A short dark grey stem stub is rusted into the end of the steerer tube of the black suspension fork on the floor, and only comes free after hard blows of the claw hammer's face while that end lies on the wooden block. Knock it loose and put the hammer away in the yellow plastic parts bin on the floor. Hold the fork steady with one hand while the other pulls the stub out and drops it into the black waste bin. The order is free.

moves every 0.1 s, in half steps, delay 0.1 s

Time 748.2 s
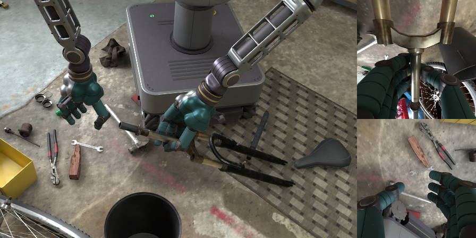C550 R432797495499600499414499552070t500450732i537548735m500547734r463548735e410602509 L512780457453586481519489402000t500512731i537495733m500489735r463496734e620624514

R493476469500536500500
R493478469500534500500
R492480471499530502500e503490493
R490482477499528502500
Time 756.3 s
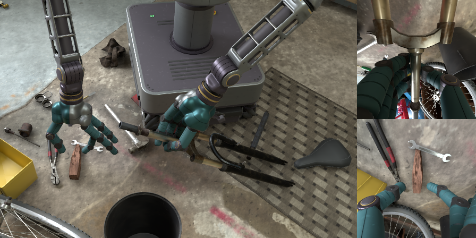C550 R418829482495597474599507507061t500453732i537662708m500543734r463663707e413649561 L512780457453586481519489402000t500511731i537495733m500489735r463496734e620625514

R500544494502500501500e568526439
R503534497e564520440
R500522496r500502498e557510441
R497506492i500501500
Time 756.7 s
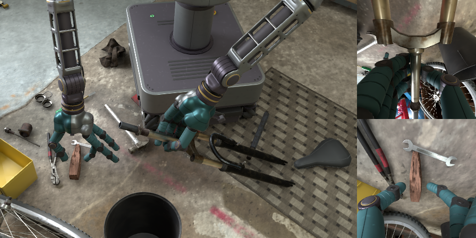C550 R419840480496596474600506507061t500454732i537663707m500543734r463662709e425654548 L512780457453586481519489402000t500511731i537495733m500489735r463496734e620625514

hold
R502494501
Rt500502500m500498500r500502497
Rt500504500m500496500 Lr500509496
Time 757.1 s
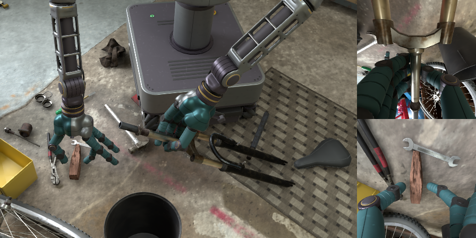C550 R418841478495596474600507507061t500454732i537665706m500543734r463662709e430654544 L512780457453586481519489402000t500511731i537495733m500489735r463496734e620624514

Rt500504500
Rt500504500m500496500
Rt500504500m500496500
Rt500504500m500496500
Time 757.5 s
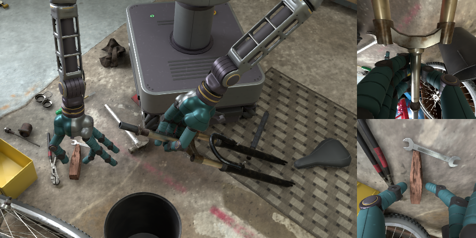C550 R418841478495597474599507507053t500458731i537665706m500539734r463657713e430654543 L512780457453586481519489402000t500511731i537495733m500489735r463496734e620624514

Rt500504500m500496500
Rt500504500m500496500
Rt500504500m500496500
Rt500504501m500496501
Rt500504501m500496501
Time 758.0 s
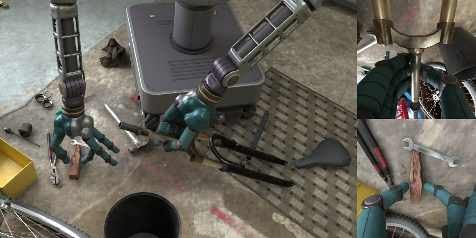C550 R418841478495597474599507507041t500463731i537665706m500533734r463657713e430654543 L512780457453586481519489402000t500511731i537495733m500489735r463496734e620624514

Rt500504500m500496500
Rt500505500m500494500
Rt500501500m500494500
Rt500501500m500499500
Rt500508497i500497502m500490496r500505496
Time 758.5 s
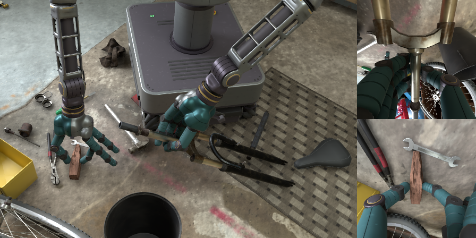C550 R418841478495597474599507507033t500467732i537665706m500528735r463657713e430654543 L512780457453586481519489402000t500511731i537495733m500489735r463496734e620624514

Rt500515495i500493506m500479492r500501500
Rt500521493i500490509m500471488r500495504
Rt500519493i500490508r500489508
Rt500520493i500490508m500471488r500490508
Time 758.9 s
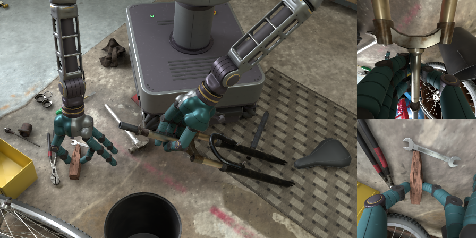C550 R418841478495597474599507507030t500469732i537657713m500527734r463655714e430654543 L512780457453586481519489402000t500511731i537495733m500489735r463496734e620624514

Rt500519493i500490508r500490507
Ri500489507r500489507
Ri500489507r500493504
Rr500493504
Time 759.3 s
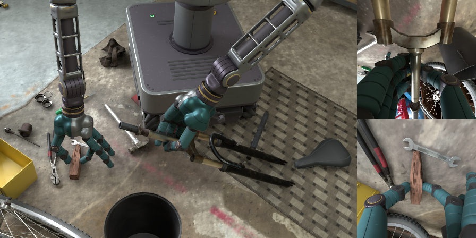C550 R418841478495597474599507507030t500469731i537643723m500527734r463641724e430654543 L512780457453586481519489402000t500511731i537495733m500489735r463496734e620624514

Ri500491505r500492504
hold
R502490501i500493504r500493504
R501486503i500494503r500493503
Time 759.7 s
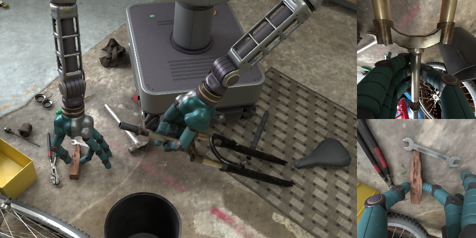C550 R418841478495597474599507507030t500469731i537634728m500527734r463633728e430654543 L512780457453586481519489402000t500511731i537495733m500489735r463496734e620624514

R501480503
R502470501
R508456490i500497501r500497501
R516446483498498499500
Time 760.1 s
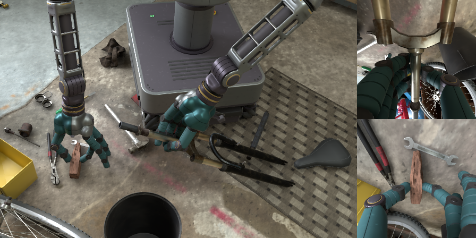C550 R418838478495597475599508507030t500469731i537629731m500527734r463627731e426653546 L512780457453586481519489402000t500511731i537495733m500489735r463496734e620624514

R538458481498494499500
R558478480498492499500i500497501
R572494482498490499500
R573496480498490499500
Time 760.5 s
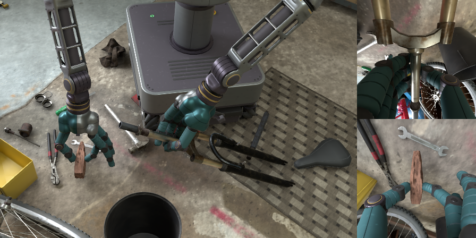C550 R426832474496597475599508512030t500469731i537625732m500527734r463625732e419649549 L512780457453586481519489402000t500511731i537495733m500489735r463496734e620624514

R570496481498490499500
R568496482498490499500
R564502485498490499500
R560508486499492497500e539512468
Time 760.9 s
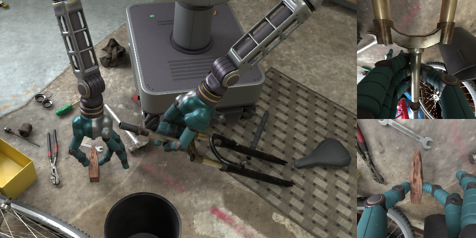C550 R440832471497597474598508519030t500469731i537624732m500527734r463625732e423652547 L512780457453586481519489402000t500511731i537495733m500489735r463496734e620624514

R540522493e548508451
R520532499500498500500e561502430
R508534506e568498420
R502520501e565490421
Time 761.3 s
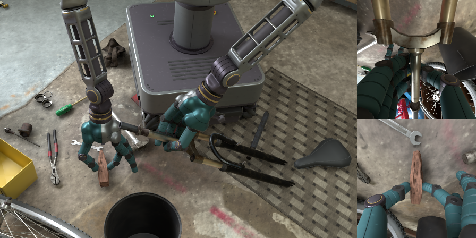C550 R448839469499596473597507522030t500469731i537624732m500527734r463625732e432653539 L512780457453586481519489402000t500511731i537495733m500489735r463496734e619624514

R494502498e542488444
R494494500e524492467
Re516498483
hold
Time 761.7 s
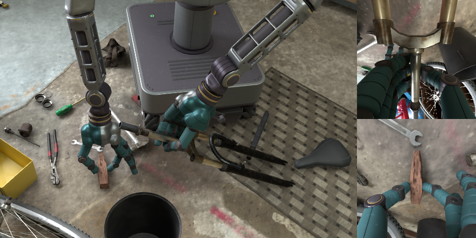C550 R447841469500596473597506522030t500469731i537625732m500527734r463625732e440652530 L512780457453586481519489402000t500511731i537495733m500489735r463496734e619624514

R501494503503500503500
hold
R502494501
R501494503499498502500
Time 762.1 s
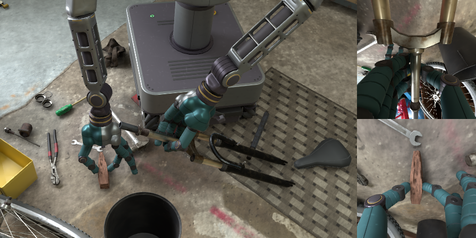C550 R447841469499597475597507522030t500469731i537624732m500527734r463625732e441651528 L512780457453586481519489402000t500511731i537495733m500489735r463496734e620624514

hold
hold
hold
R500496500498500499500t500509497m500485495
Rt500501500m500499500
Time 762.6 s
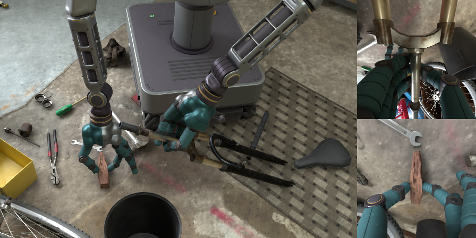C550 R447841469499597474597507522030t500469731i537624732m500527734r463625732e441651528 L512780457453586481519489402000t500511731i537495733m500489735r463496734e620624514

Rt500499500m500501500
Rt500498500m500501500
Rt500498499m500501499
Rt500497499m500502499
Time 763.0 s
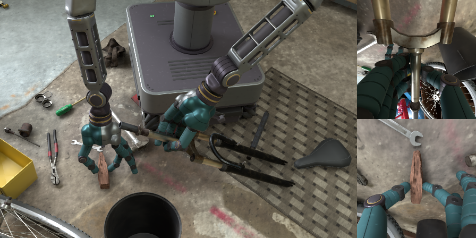C550 R447841469499597474597507522034t500467732i537624732m500529735r463625732e441652528 L512780457453586481519489402000t500511731i537495733m500489735r463496734e620624514

Rt500491500i500518491m500510499r500516492
Ri500521489m500509500r500526485
Rt500494501i500530481r500527484
Ri500522485r500523484
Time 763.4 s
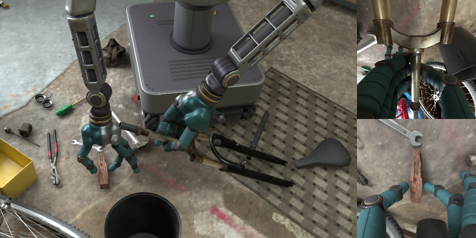C550 R447841469499597474597507522047t500461731i537638726m500537734r463638726e441652529 L512780457453586481519489402000t500511731i537495733m500489735r463496734e619624514

R500484506i500518486r500515488
R502460512r500510492e440480519
R497434518i500504496e402464538
R491412522i500506494r500503498e386452551
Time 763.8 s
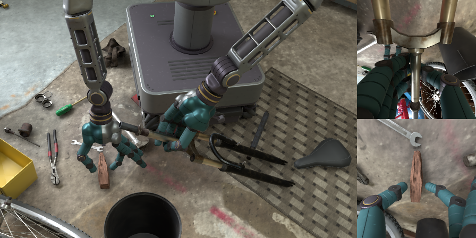C550 R448838470499597474597507522052t500458732i537659711m500539734r463661709e435650530 L512780457453586481519489402000t500511731i537495733m500489735r463496734e620624514

R477406530i500506494e389444550
R459408537i500506494e398436544
R445414544499500497500i500506494e406432539
R440416547i500506494e413436555
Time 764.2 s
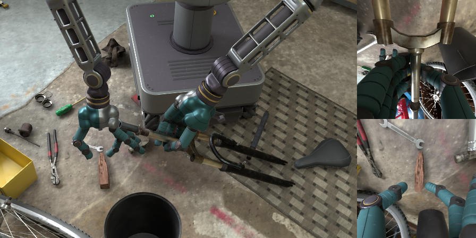C550 R443821476497597474597509522052t500458732i537658712m500539734r463664707e412639540 L512780457453586481519489402000t500511731i537495733m500489735r463496734e620624514

R442422546e422442563
R446426543r500501499e433444553
R453436537i500506494e447444534
R459446531e458450524
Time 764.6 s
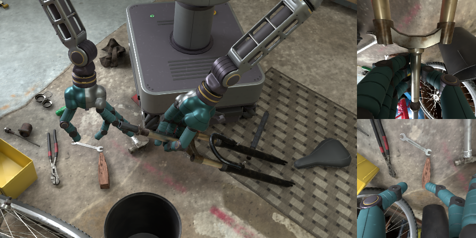C550 R432805485498596474597508522052t500458732i537658712m500539734r463663708e395626553 L512780457453586481519489402000t500511731i537495733m500489735r463496734e620624514

R472462521e473464513
R487480512i500507494r500502498e488482502
Ri500507494e500496494
hold
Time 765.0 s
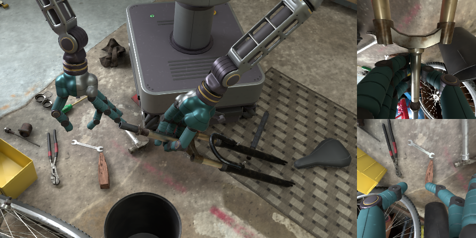C550 R426797489499596474597507522052t500458732i537658712m500539734r463662708e389619557 L512780457453586481519489402000t500511731i537495733m500489735r463496734e620624514

Ri500503497r500503497
hold
hold
R502496501499496502500
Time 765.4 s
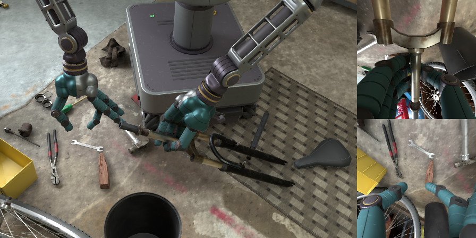C550 R426797489499597474597507522052t500458732i537663707m500539734r463662709e389619557 L512780457453586481519489402000t500511731i537495733m500489735r463496734e620624514

R502496501499492502500
R502496501498488504500
R502496501500484504500r500504496e503496488
R504496502500480504500
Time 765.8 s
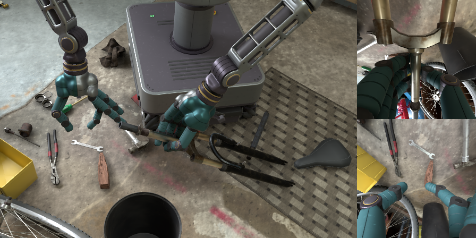C550 R426797489499596474596509527052t500458732i537664707m500539734r463661709e389618556 L512780457453586481519489402000t500511731i537495733m500489735r463496734e620624514

R504496500500476506500e503498486
R504496500499472508500e505500487
R507496499501468509500e505498483
R505496498500464511500
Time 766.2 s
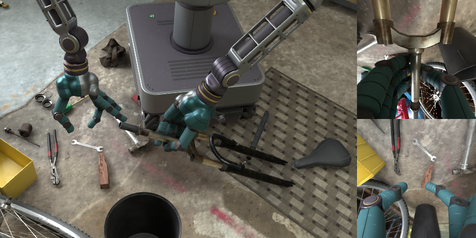C550 R427798489499596473589513543052t500458732i537664707m500539734r463661710e389618554 L512780457453586481519489402000t500511731i537495733m500489735r463496734e620624514

R507496499500460511500e506496479
R506496500500458511500
R507494499500454511500e506496479
R508496497499450513500
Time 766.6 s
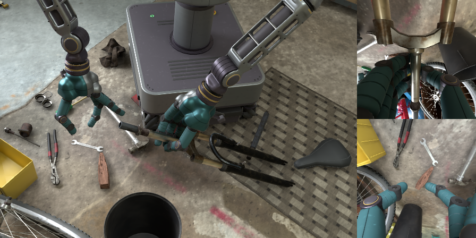C550 R428797489499596473573519566052t500458732i537664707m500539734r463661710e390616550 L512779457453586481519489402000t500511731i537495733m500489735r463496734e619624514

R508496501498448514500e507496477
R509496499498444514500e508494475
R508496501500442515500e509494473
R507494499500440515500e508492471
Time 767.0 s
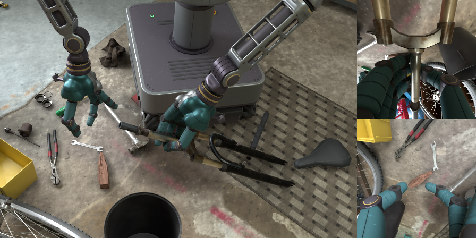C550 R430797488500596472540525588052t500458732i537664707m500539734r463661710e391615546 L512780457453586481519489402000t500511731i537495733m500489735r463496734e619624514

R509494499499438517500e510492470
R506494500499436517500e511490468
R506494500499434517500e511490468
R506494500499432517500e512488466
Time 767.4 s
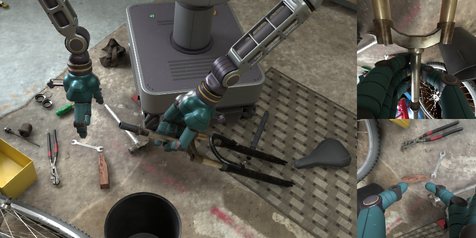C550 R431797488501596472494528596052t500458732i537664707m500539734r463661710e393613541 L512779457453586481519489402000t500511731i537495733m500489735r463496734e620624514

R508494501499430517500e512486466 Lr500510495
R506494502501430520500e514488465
R504494502501430520500e514488465
R504492502501428518500e514486465
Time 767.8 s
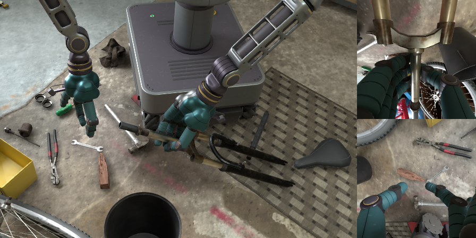C550 R432797488502596472445524580052t500458732i537664707m500539734r463661710e394610535 L512780457453586481519489402000t500511731i537495733m500489735r463496734e620624514

R500492500499428517500e514484465
R499492502499428517500e517486464
R501492503499428519500e516486466
R499490502501430520500e517486464
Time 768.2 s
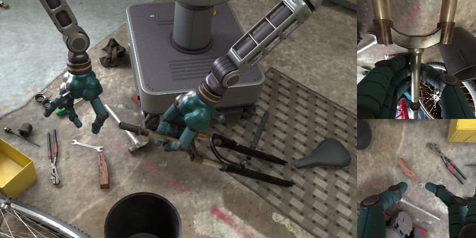C550 R433796488504596472410515540052t500458732i537664707m500539734r463661710e397607529 L512780457453586481519489402000t500511731i537495733m500489735r463496734e620624514

R501492503501430520500e520486463
R497490501501430518500e519486464
R497490503501430518500e521486465
R495490502501434518500e521488465
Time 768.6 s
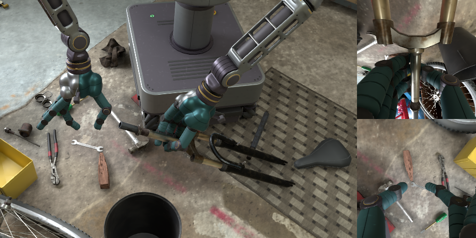C550 R433795488504596474401501489052t500458732i537664707m500539734r463661710e399604524 L512779457453586481519489402000t500511731i537495733m500489735r463496734e620624514

R497490503500434515500e520488467
R495490502500436515500e520488467
R493490501500438515500e518488471
R493490501500442515500e521488470
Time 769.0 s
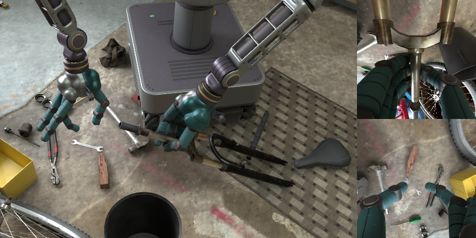C550 R431794489505597475418490443052t500458732i537664707m500539734r463661710e402601518 L512780457453586481519489402000t500511731i537495733m500489735r463496734e620624514

R491488501500444515500e521488470
R493488501501446513500e520488472
R493490501501448513500e520490473
R493490501501452513500e518492477
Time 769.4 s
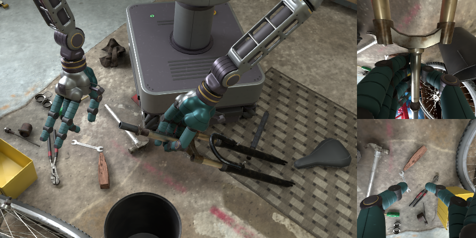C550 R430792489505597477450483415052t500458732i537664707m500539734r463661710e404598514 L512780457453586481519489402000t500511731i537495733m500489735r463496734e620624514

R493490501502456512500
R493490501500460511500
R494490500501462509500e517494479
R495492502501466509500e512496486
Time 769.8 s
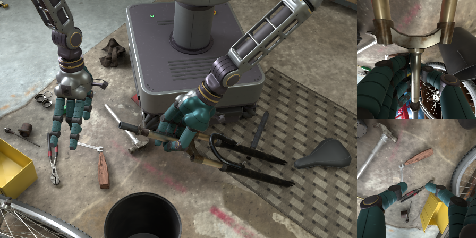C550 R428791489505598479482480404052t500458732i537664707m500539734r463661710e407596510 L512780457453586481519489402000t500511731i537495733m500489735r463496734e619624514

R494490500501470509500e509494489
R496492500500474506500e512496487
R494492500500476506500e512496487
R497494503500480504500e511498489
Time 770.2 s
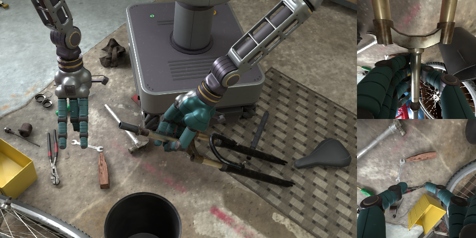C550 R427790489504598480506480402052t500458732i537664707m500539734r463661710e408594508 L512780457453586481519489402000t500511731i537495733m500489735r463496734e620624514

R497492503500486504500
R497494501501490503500
R498494499501494503500
R500496500e503504499
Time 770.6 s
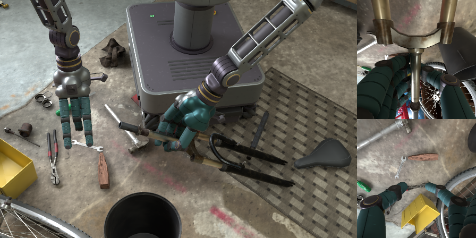C550 R426790489504598481519480404052t500458732i537664707m500539734r463661710e410593506 L512780457453586481519489402000t500511731i537495733m500489735r463496734e620624514

Re499504502
hold
hold
R502492501t500501500r500503497
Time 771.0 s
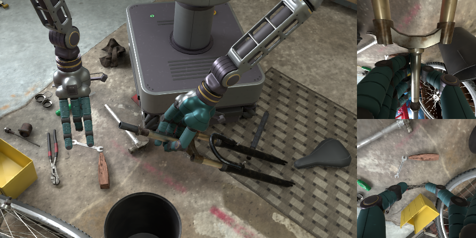C550 R426790489504598481520481404052t500458732i537664707m500539734r463661710e410593506 L512780457453586481519489402000t500511731i537495733m500489735r463496734e620624514

R502472501t500502499i500499501m500498499
R503448499t500505499i500492507m500494499r500498501
R503420497500498500500t500501500i500500499m500499500r500506495
R503404497i500502498r500506494
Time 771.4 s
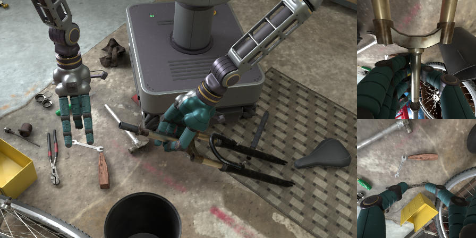C550 R426785489504598481520481404049t500460731i537662708m500537734r463659712e410589505 L512780457453586481519489402000t500511731i537495733m500489735r463496734e620624514

R503394497502498501500r500507494
R505392498504498500500r500506494
R513394495r500506494
R517396490504498500500
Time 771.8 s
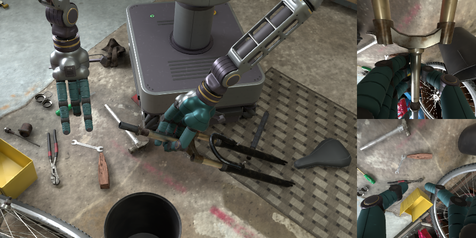C550 R427765488503598481521481404048t500460732i537664706m500537734r463660711e410569500 L512780457453586481519489402000t500511731i537495733m500489735r463496734e620624514

R529402488r500506494
R539408484r500506494
R553414481504498500500
R565420473
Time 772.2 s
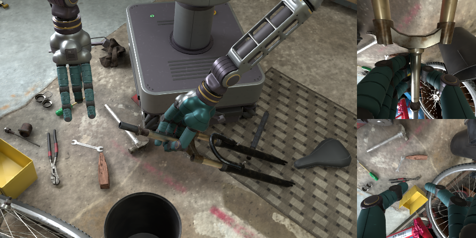C550 R432745486503598482521482404049t500460732i537664706m500537734r463659711e415549496 L512780457453586481519489402000t500511731i537495733m500489735r463496734e620624514

R573430469
R578440469504500502500
R582456464 Lr500509496
R589470463
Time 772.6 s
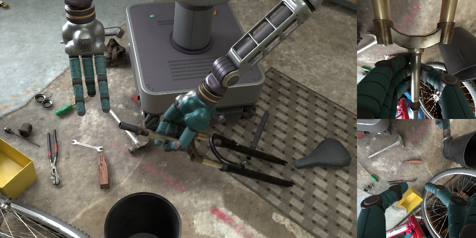C550 R446731480503599483522483404049t500460732i537664706m500537734r463659711e429535489 L512780457453586481519489402000t500511731i537495733m500489735r463496734e620624514

R590488459502498501500
R595500459
R595510457
R595512457
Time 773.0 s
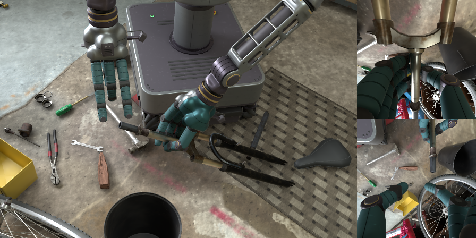C550 R464729472503599485522484404049t500460732i537664706m500537734r463659711e448532481 L512780457453586481519489402000t500511731i537495733m500489735r463496734e620624514

R595514457
R591516457
R575530464
R554544473
